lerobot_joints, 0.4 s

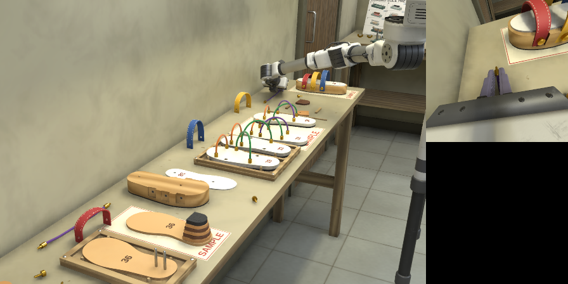R joints 52 79 -109 43 -145 71 104, 817 -527 15, 2 -84 -54, -100 -1 -2, 11. Torso joints 677. Base. Camera 74 1677 659, 42 -83 -37, -89 -45 0
{"j1.pos": 51.7, "j2.pos": 79.0, "j3.pos": -108.5, "j4.pos": 42.7, "j5.pos": -145.3, "j6.pos": 71.5, "j7.pos": 104.4, "grip.pos": 10, "t1.pos": 676.8, "forward.pos": 0.0, "left.pos": 0.0, "turn_left.pos": 0.0}

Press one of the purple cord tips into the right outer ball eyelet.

{"j1.pos": 57.2, "j2.pos": 83.1, "j3.pos": -107.4, "j4.pos": 54.3, "j5.pos": -143.8, "j6.pos": 76.1, "j7.pos": 104.3, "grip.pos": 0, "t1.pos": 676.9, "forward.pos": -0.1, "left.pos": 0.1, "turn_left.pos": 0.0}
